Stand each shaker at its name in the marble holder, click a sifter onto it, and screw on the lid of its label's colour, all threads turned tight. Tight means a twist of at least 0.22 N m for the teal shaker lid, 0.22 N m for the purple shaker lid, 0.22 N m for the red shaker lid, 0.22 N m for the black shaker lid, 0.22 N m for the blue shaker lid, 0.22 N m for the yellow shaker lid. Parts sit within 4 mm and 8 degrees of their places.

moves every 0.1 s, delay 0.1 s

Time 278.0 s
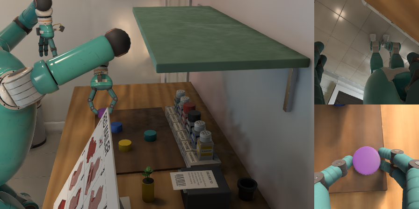C523 R452647574507585447401501487038t500471645i512525647m488527647e472570541 L386607629500600501560500420126t500575645i512426647m488426647e342581679

Rt500522493i500487495m500484495
Rt500527490i500483494m500481494
R500499500m500481494
R500491500t500525491i500481494m500480494
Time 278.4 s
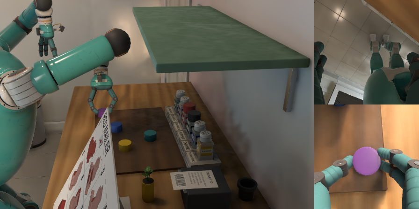C523 R452647574508585447401501487034t500473645i512524646m488526646e472570541 L386607629500600501560500420126t500575645i512426647m488426647e342581679

R501483499500499500500m500479493
R504481495501496500500t500526490i500480493
R508482490502492499500m500478493
R517484482503485498500i500479493
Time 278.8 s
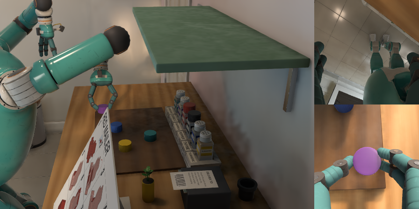C523 R452642573509585448401501484034t500474645i512524646m488526646e472566538 L386607629500600501560500420126t500575645i512426647m488426647e342581679

R525486474505479497500t500527489m500477492
R530490467506476497500t500528488i500478492
R532494465506475497500t500529488m500476492e508493439
R534496465506476498500i500477492e504497434
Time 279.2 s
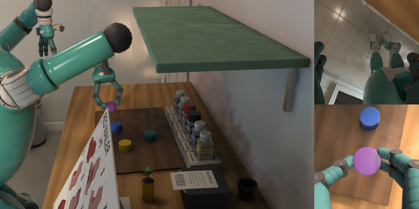C523 R463636563526588459410507457034t500474645i512524646m488525646e475562521 L386607629500600500560500420126t500575645i512426647m488426647e342581679

R534498465506477499500t500530487i500477491m500475491
R533499466505478500500
R532500466504480501500t500531487i500476491m500474491
R528499472503484500500t500531486
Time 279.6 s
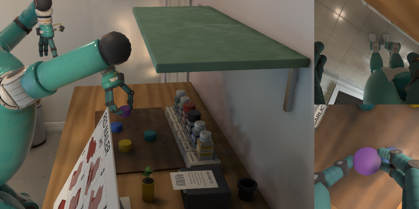C523 R478634548539590479430514429034t500474645i512524646m488525646e475564491 L386607629500600500560500420126t500575645i512426647m488426647e342581679

R521498479501487500500i500475490m500473490
R511499489500493500500t500532485
R504500496
hold
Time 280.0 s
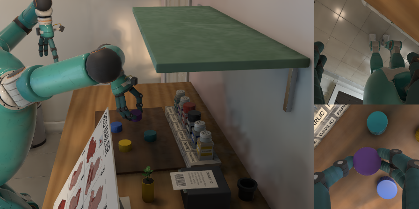C523 R487634539542590489445516418033t500474645i512524646m488525646e470569472 L386607629500600501560500420126t500575645i512426647m488426647e342581679

hold
B501500500
B506504500
B516512500
B527520500
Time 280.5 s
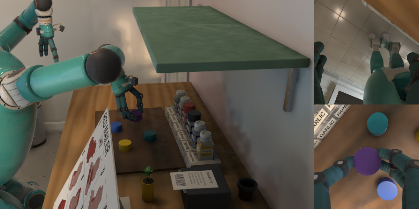C523 R487634539542590489445516418033t500474644i512524646m488525646e471569473 L387606629500600501560501420126t500575645i512426647m488426647e342581680

B535527500
B539530500
R500500501 B540530499
B536527499
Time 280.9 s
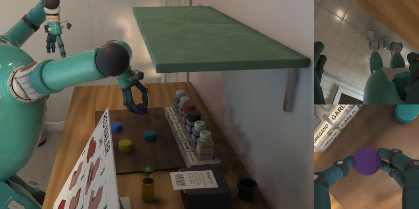C523 R492634556542590489445516418033t500474644i512524646m488525646e475569490 L392607647500600501560501420126t500575645i512426647m488426647e347581697

B529522500
B519514500
B508506500
hold
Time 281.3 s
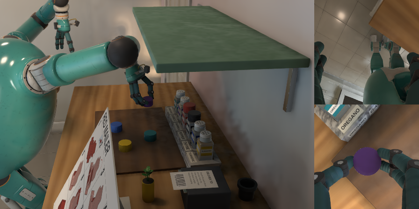C523 R497634573542590488445515418033t500474644i512524646m488525646e480569506 L396607664500600500560500420126t500575645i512426647m488426647e352581713

hold
hold
hold
hold
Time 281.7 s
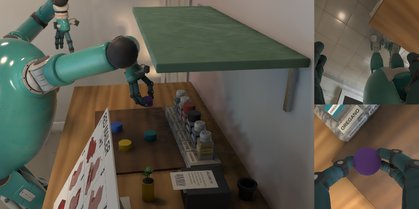C523 R497634572542590489445516418033t500474644i512524646m488525646e480569506 L396606663500600501560500420126t500575645i512426647m488426647e352581713

hold
hold
R509493493497496499500
R518485486495491498500
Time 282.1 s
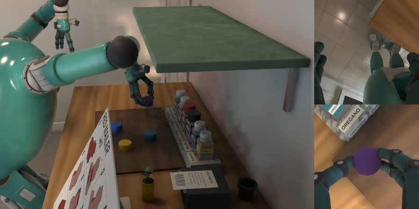C523 R497634572542590489445516418033t500474644i512524646m488525646e480569506 L396607663500600501560500420126t500575645i512426647m488426647e352581713

R527479479493487497500
R532475474491485496500
R535474473491485495500
R535476475491486495500
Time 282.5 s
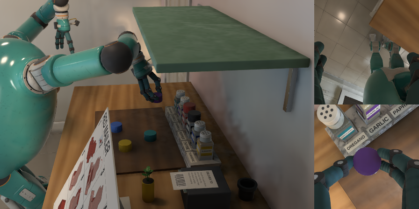C523 R508625563548587487460508409033t500474644i512524646m488525646e475571497 L396607663500600501560500420126t500575645i512426647m488426647e352581713

R528481479493488495500
R520487485495491496500
R511494492
R504498498
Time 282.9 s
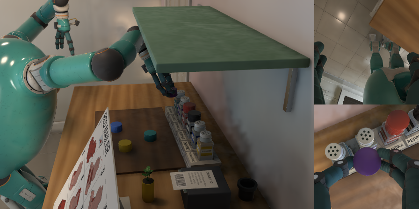C523 R520617554556582487477500403033t500474644i512524646m488525646e470574489 L396607663500600501560500420126t500575645i512426647m488426647e352581713

hold
hold
R511500498
R522500496
